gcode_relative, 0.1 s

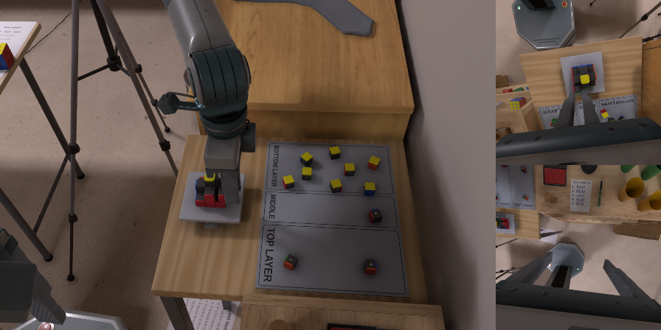R 422 -131 1196, 0 0 -100, 0 -100 0, 128. L 506 282 932, 0 0 -100, -8 100 0, 17. Base. Camera 648 -197 1603, -14 62 -77, 98 17 -5

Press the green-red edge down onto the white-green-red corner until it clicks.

T2 G91 G1 X-1.1 Y0.0 Z-0.7 A0.0 B0.0 C0.0 S9.3
